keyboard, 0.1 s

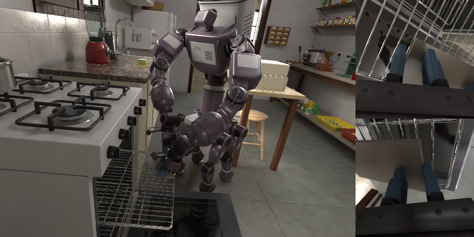R -12 583 942, 1 92 -40, -3 40 92, 29. L -25 577 760, -51 86 7, -29 -25 92, 29. Camera 1168, 3 38 92, 100 -9 0

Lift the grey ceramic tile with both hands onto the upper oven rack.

R> a1 f4 x3 L> a2 f4 x3
